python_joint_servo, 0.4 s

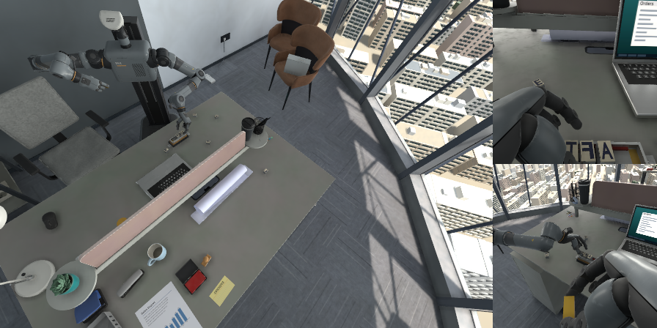R joints 59 88 -22 123 144 -80 20, 373 -121 380, -57 24 -79, 56 82 -15, 11, tips 16 28 123, 25 65 125, 6 45 64, -14 43 57. L joints -6 57 -17 130 17 -69 112, 528 293 77, 39 -44 -81, -59 -79 15, 28, tips 17 -16 124, 26 -76 125, 6 -45 69, -13 -41 61. Torso joints 566. Base. Camera 1590 454 1358, -48 18 -86, 19 98 10
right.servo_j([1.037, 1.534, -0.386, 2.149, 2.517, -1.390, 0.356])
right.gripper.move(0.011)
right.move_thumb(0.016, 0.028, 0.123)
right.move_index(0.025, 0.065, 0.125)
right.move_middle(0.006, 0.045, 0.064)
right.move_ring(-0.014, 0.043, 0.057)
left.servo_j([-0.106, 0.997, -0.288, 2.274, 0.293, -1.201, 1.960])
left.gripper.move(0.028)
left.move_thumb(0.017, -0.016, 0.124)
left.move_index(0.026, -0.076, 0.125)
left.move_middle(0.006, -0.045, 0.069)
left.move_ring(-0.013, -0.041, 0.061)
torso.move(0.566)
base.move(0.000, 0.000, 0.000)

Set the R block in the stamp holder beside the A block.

right.gripper.move(0.000)
right.move_thumb(0.020, 0.043, 0.119)
right.move_index(0.024, 0.049, 0.120)
right.move_ring(-0.013, 0.043, 0.057)
left.servo_j([-0.263, 0.976, -0.178, 2.356, 0.194, -1.359, 2.106])
left.gripper.move(0.029)
left.move_thumb(0.017, -0.015, 0.123)
left.move_index(0.026, -0.077, 0.125)
left.move_middle(0.006, -0.044, 0.074)
left.move_ring(-0.013, -0.040, 0.066)
